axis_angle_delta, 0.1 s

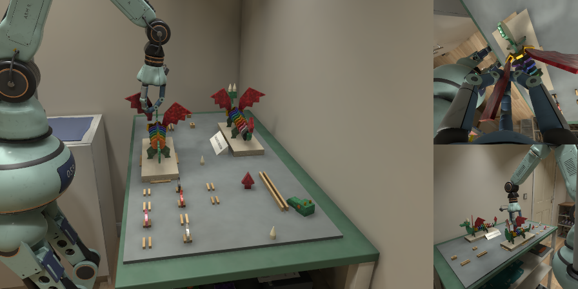R 348 95 172, -18 4 -98, 55 -83 -13, 2, tips 0 -12 147, 5 5 146, -7 5 145. Base. Camera 449 -1036 514, 11 91 -39, 99 -11 1

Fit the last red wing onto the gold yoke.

position: 0.2 0.1 -0.3; gripper: 0.0; thumb: 0.0 1.3 -0.6; index: -1.2 -1.0 -0.9; middle: 1.1 -0.8 -0.7
